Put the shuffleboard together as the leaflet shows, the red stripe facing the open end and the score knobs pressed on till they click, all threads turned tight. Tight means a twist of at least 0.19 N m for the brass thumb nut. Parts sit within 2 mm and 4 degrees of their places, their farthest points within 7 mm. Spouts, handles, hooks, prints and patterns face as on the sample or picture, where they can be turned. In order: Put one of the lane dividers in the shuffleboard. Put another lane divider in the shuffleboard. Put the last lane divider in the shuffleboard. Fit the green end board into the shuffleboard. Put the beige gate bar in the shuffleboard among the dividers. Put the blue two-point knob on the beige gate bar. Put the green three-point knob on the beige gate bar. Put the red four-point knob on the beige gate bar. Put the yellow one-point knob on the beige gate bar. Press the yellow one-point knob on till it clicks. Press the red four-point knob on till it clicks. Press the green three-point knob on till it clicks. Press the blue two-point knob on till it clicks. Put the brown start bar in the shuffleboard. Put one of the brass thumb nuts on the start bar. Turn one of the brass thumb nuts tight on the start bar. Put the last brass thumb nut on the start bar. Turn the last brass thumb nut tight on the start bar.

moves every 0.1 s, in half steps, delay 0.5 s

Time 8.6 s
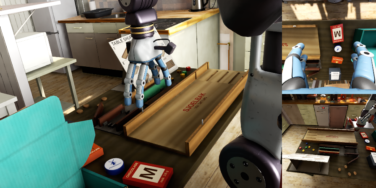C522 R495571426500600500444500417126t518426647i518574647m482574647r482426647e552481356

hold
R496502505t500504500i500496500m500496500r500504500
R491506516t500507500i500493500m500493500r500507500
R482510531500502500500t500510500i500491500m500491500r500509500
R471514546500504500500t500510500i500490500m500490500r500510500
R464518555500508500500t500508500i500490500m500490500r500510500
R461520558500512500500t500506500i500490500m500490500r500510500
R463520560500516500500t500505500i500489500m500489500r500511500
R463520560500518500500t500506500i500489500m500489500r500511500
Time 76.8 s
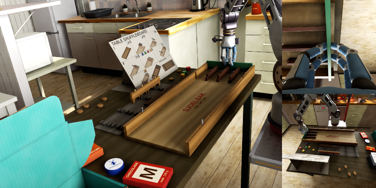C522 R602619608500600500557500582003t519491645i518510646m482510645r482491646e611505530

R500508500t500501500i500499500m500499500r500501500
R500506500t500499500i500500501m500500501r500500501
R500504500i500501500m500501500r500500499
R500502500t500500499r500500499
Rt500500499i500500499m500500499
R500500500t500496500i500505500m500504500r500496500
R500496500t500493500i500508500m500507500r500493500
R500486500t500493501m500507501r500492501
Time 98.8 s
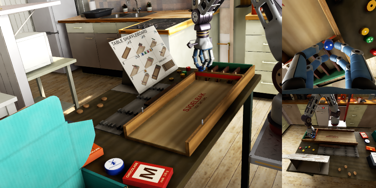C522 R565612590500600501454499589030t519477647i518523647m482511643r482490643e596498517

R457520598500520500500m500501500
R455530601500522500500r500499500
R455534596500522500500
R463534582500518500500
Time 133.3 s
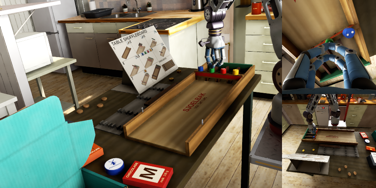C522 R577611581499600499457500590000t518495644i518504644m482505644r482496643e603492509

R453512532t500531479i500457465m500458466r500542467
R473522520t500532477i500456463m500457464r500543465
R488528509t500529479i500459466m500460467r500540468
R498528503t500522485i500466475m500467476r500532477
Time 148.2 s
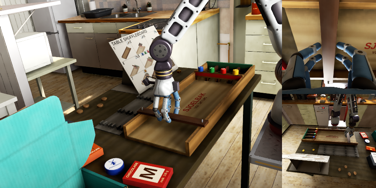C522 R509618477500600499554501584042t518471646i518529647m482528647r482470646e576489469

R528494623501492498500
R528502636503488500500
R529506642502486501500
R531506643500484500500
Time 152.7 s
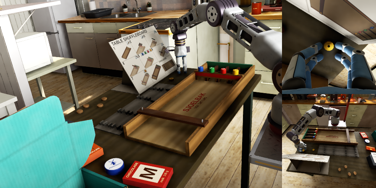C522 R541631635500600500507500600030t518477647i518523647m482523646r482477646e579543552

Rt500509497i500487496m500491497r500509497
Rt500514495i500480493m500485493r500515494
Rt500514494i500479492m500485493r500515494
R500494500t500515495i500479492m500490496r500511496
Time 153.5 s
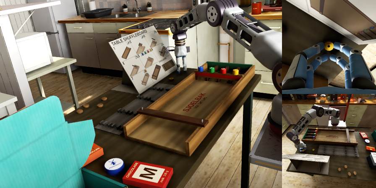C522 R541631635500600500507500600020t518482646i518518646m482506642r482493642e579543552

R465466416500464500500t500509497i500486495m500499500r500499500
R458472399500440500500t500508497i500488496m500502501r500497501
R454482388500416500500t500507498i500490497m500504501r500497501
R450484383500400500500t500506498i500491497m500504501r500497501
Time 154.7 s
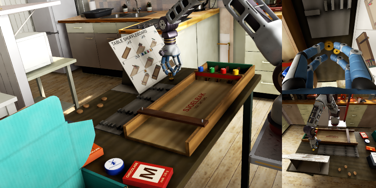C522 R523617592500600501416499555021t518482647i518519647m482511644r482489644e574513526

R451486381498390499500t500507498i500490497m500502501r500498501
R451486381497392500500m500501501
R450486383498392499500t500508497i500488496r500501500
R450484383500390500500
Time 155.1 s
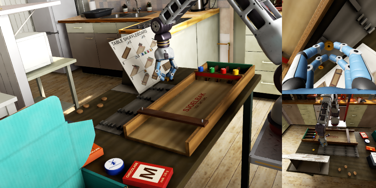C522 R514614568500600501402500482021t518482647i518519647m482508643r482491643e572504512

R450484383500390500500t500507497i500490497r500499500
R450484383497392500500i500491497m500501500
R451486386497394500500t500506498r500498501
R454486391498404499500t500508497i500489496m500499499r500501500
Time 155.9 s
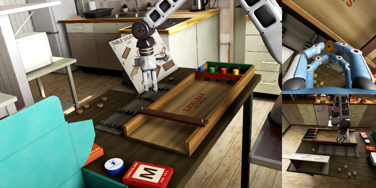C522 R494608520500600501513501401021t518482647i518519647m482510644r482490644e568496488

R478516449500492500500
R487520470t500510496i500485494m500499499r500501499
R494516488499500502500t500509497i500486495
R500510497m500501500r500499500
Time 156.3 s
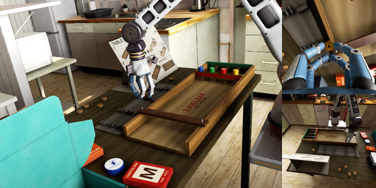C522 R486606500500600501560501420020t518482647i518519647m482507643r482492643e565496479

Rt500510497i500485495m500499500r500501500
hold
hold
Ri500486495r500501500
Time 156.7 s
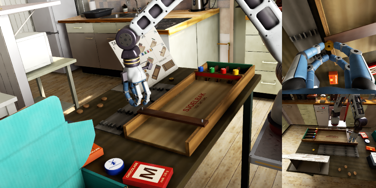C522 R482609490500600501565501424020t518482647i518519647m482507642r482493642e561498474

Rt500509497i500488496m500501500r500499500
Rt500507497i500489497m500502501r500498501
Ri500490497m500503501r500497501
Ri500491497m500503501r500497501
Ri500489496m500501500r500499500
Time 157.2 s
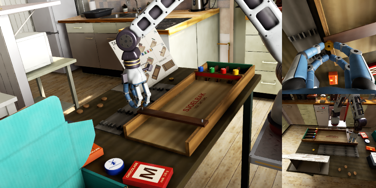C522 R482610490499600500565501424020t518482647i518518647m482507643r482492643e561498475

R500502500t500509497i500486495m500497499r500503499
R503506500t500511496i500483494m500494498r500506498
R503508500t500512495i500482493m500494497r500506497
R500506500t500511496i500483494r500504499
R500506500t500510496i500485494m500499499r500501499
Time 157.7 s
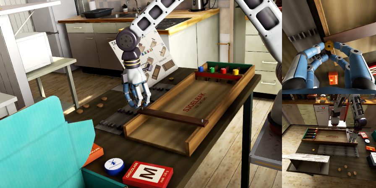C522 R482610490499600500565501424021t518482647i518519647m482510644r482490644e561498475

R500508500t500510497i500485495m500499500r500501500
R500510500i500486495m500499500
R500510500i500485495
R500508500i500486495m500499500r500501500
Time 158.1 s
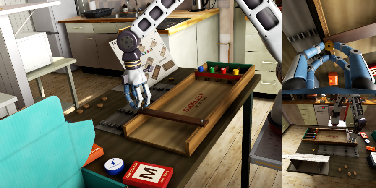C522 R482611490499600500565501424020t518482646i518518647m482506642r482493642e561498475

R500508500t500508497i500488496m500501501r500499501
Rt500507498i500490497m500503501r500497501
R498506499t500506498i499491497m500503501r500496501
Rt500505498i499492497m500504501r500496501
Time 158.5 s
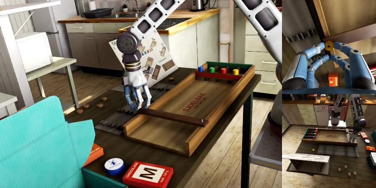C522 R482613490500600500565501424020t518482647i518518647m482507643r482493643e560498475

Ri499491497
Rt500508497i499487496m500498499r500502499
R498504503499524502500t500512496i499482494m500491497r500509497
R496502509498568499500t500514495i499478492m500488495r500512495
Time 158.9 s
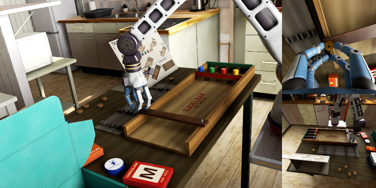C522 R482613490499600501565501424021t518482647i518519647m482509644r482490644e560499475

R495502516498604499500
R497502518500618500500t500513495i499481493m500495497r500505497
R500502517500620500500t500511496i499483494m500498499r500502499
R502502517500620500500t500509497i499485495m500499500r500501500
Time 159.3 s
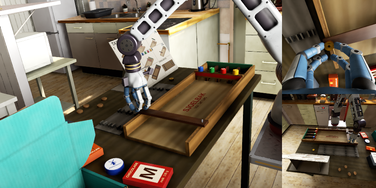C522 R482614490500600501564501423020t518483646i518519646m482510644r482490644e560499475

R506502515500620500500i499486495m500500501r500499500
R510502513500618500500i499486496
R513502512501618498500t501508497i499487496m500501500
R516502509501620498500i499488496r500499500
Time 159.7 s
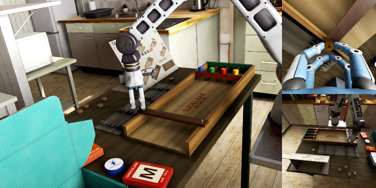C522 R481613493500600500501500400020t518483646i518519646m482506642r482493642e559499476

R516502505503620500500i499488497
R517502500502618501500i499488496
R517502498500618500500t500509497i499486496m500499500r500501500
R516504495500620500500i499485495m500498499r500502500
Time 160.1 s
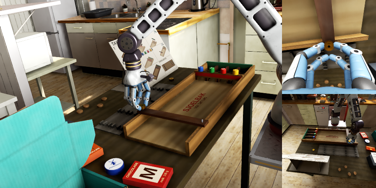C522 R483613497500600500421500439020t518483647i518519647m482507643r482492643e560499478

R516504492500620500500t500510496i499485495r500503499
R514502488501618498500i499486495r500502499
R511502486501618498500t500509497i499487496m500499500r500501500
R508504483501620498500i499487496
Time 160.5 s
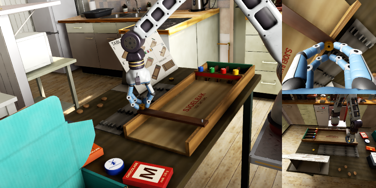C522 R486613497500600500400500506020t519482647i518519647m482507643r482491643e561498478

R503504482502620501500i499486495
R499504482500618500500i499487496m500500499
R496502482500618500500i499488496m500501500r500499500
R493502482501620498500t501508497i499488496
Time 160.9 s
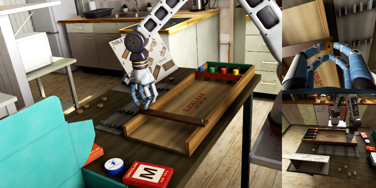C522 R489613496500600500437500578020t518482646i518518647m482507643r482493643e564496477

R489502484501620498500i499488496
R487504488500618500500t501509497i499486496m500499500r500501500
R484504491500618500500t500510497i499484495m500497499r500503499
R483502492500618500500i499484495
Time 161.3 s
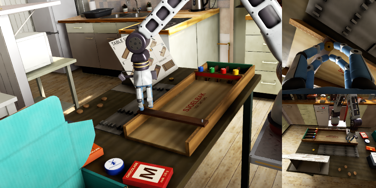C522 R489614493500600500514500599020t518482647i518518647m482507643r482492643e565496476

R485504496500594500500i499485495m500498499
R491502498500552500500t500508497i499486495m500500499r500500499
Rt500507497i499488496m500502500r500499500
Rt501506498i499489496m500503501r500498501
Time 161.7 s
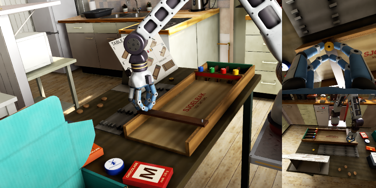C522 R488614490500600500582500557020t518483646i518519647m482507643r482492643e564496475

Rt501508498i499487496m500500501r500500501
Rt500507498i499488497m500498500r500502500
R500504500500498500500t500502499i500496499m500499499r500501499
R500504500500496500500t499500500i500501500r500500499
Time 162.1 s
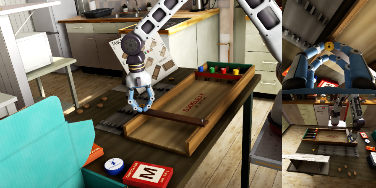C522 R486614489500600500600500507020t518483647i518519647m482507642r482492643e562497474

Rt500499500m500501500r500498500
R500502500500494500500t500499500m500502500
R502502501500486500500t500498500i500501500m500502500r500498500
R503502500500472500500t500497500i500503500m500504500r500496500
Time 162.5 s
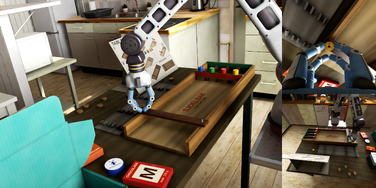C522 R485614489500600500600500507021t518483647i518519647m482507643r482492643e562497474

R509502502498438499500t500495500i500505500m500509502r500491502
R515500504498402499500t500497500m500511503r500490503
R516500509499380502500i500501500m500510503r500491503
R514500511499376502500i500499500r500494502
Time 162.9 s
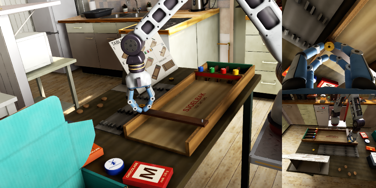C522 R486614489500600500600500509024t518481647i518521647m482509643r482491643e562497474

R511500516500376500500m500504501r500496501
R508500516500376500500
R504500518498376499500
R501500518498376499500
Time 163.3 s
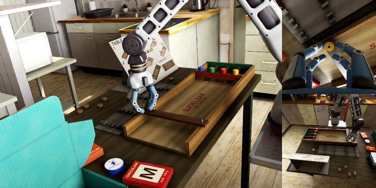C522 R488614489500600500583500555033t518477647i518525647m482518645r482482645e563497474

R496500519500376500500
R492500517499376502500
R486500515500376500500
R486500512500374500500
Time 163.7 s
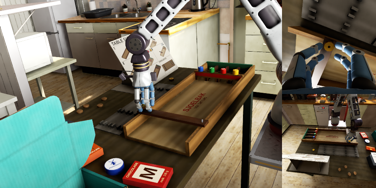C522 R490614492500600500512500599032t518477647i518524647m482523646r482477647e564496475

R483500510500374500500
R482500507497376500500
R482500501498376499500
R482500497500376500500
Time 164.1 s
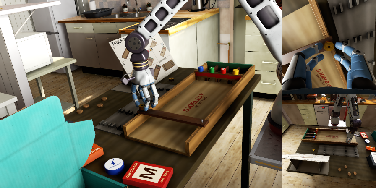C522 R489614496500600500433500574031t518477647i518524647m482523646r482477647e564496477

R482500491500376500500
R483500490499376502500
R485500486499376502500
R492500484500376500500
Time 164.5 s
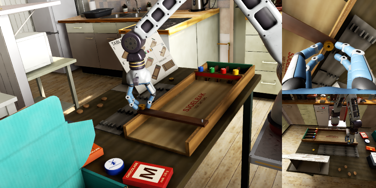C522 R485614498500600499400500498031t518477647i518524647m482523646r482477647e561498478

R494500481500376500500
R497500480500376500500
R502500481500376500500
R506500482500376500500
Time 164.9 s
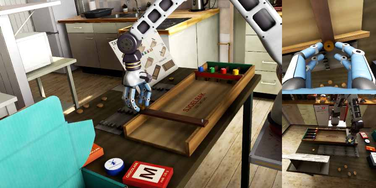C522 R482614496500600500437500423031t518477647i518524647m482523646r482477647e559499478

R509500484498376499500
R512500487498382499500
R509500492500422500500
hold
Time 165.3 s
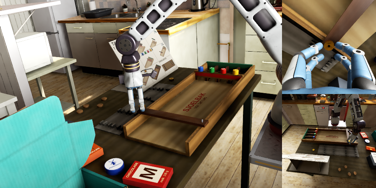C522 R481614492500600500517500401031t518477647i518524647m482523646r482477647e558500476

hold
hold
R499500502498502499500t500502500i500498500m500499501r500502500
R499498502497504500500t500505500i500494500m500496501r500505500
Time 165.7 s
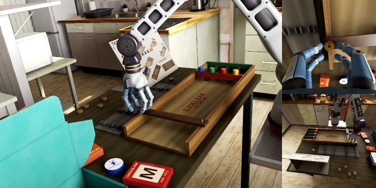C522 R483614489500600500584500445031t518477647i518524647m482523646r482477647e559499475

R499500502499506502500t500505500m500495500
R499498502500516500500t500505500i500499500m500494500r500505500
R494500505501554498500t500503499i500494498m500495498r500504499
R490500510501596498500t500507497i500487495m500490496r500509496
R491502516500620500500r500508496
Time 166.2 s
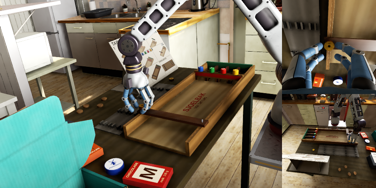C522 R483614489500600500587500450031t518477647i518524647m482523646r482477647e560498475

R492500517500626500500t501505498i500491497m500496498r500504498
R497500518500626500500t501507497i500490496m500497499r500503499
R501500518501624498500t501508497i500488496m500497499r500504499
R506500519501626498500t500505498i500494498m500502501r500499501
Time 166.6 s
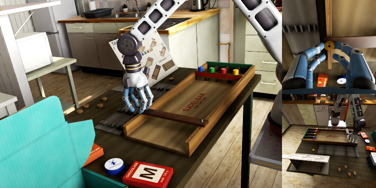C522 R482614490500600500577500437024t518482647i518521647m482517646r482483646e559499475

R510500517501626498500r500497501
R512500514500626500500t500507497i500491497m500501500r500499500
R514500511500626500500t500508497i500489497m500497499r500502499
R517500508501626498500t500507498i500491498m500499500r500501500
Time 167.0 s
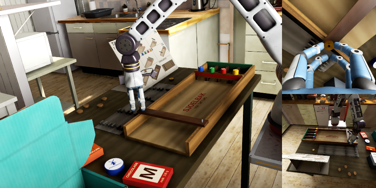C522 R481614493500600499504499400021t518482646i518519646m482510643r482490643e558500476

R518498503501626498500t500508497i500490496m500498499r500502499
R518500499501624498500t500510497i500488496m500497499r500503499
R519500494500626500500t501509497i500490497m500499500r500501500
R517500490500626500500t501510496i500488496m500498499r500502499
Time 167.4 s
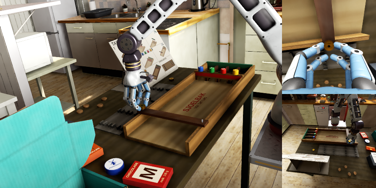C522 R482614497500600499427499432021t518482646i518519646m482510644r482490643e559499478

R515500486500626500500t501511496i500486495m500496498r500504498
R510500483501626498500t500512495i500484493m500494497r500506497
R506500482501626498500i500483493
R503500480500626500500t500512495
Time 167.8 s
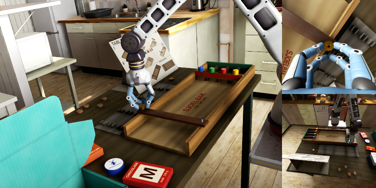C522 R486614498500600500401500512021t518482646i518518646m482508643r482492642e561498478

R500498480500624500500r500505498
R494500481500624500500
R490500480501626498500
R488500483501626498500
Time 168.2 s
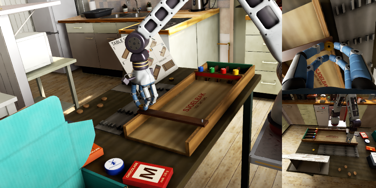C522 R489614496500600500445500584020t518482646i518518646m482506642r482493642e564496477

R484500485501626498500
R480500490502626501500
R480500493502618501500
R487498498500576500500
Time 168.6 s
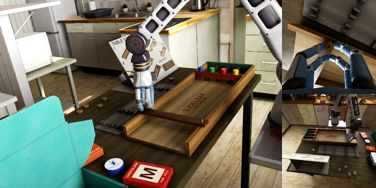C522 R490614492500600499528501596020t518483646i518518646m482506642r482494642e564496475

R493498500500532500500
hold
hold
hold
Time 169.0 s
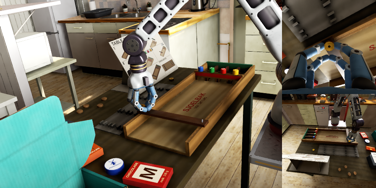C522 R487614489500600499591500540020t518483645i518519646m482506642r482494642e562497474

Rt500506498i500491497m500497499r500503499
R500500500500496500500t500499500i500499500m500499500r500501500
Ri500501500m500501500r500499500
R500500500500494500500t500499500
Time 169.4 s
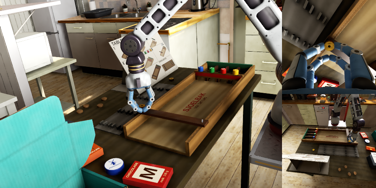C522 R485614489500600499600500507020t518483645i518519646m482506642r482494642e561497474

R502500501500488500500t500499500m500501500r500499500
R504500501500474500500t500499500i500500499m500501500r500499500
R510500503500438500500t500497500i500503500m500503500r500497500
R514500505499402502500i500503500m500503500r500497500
R516500509499382502500i500503500
R515500514499376502500i500501500m500507502r500493502
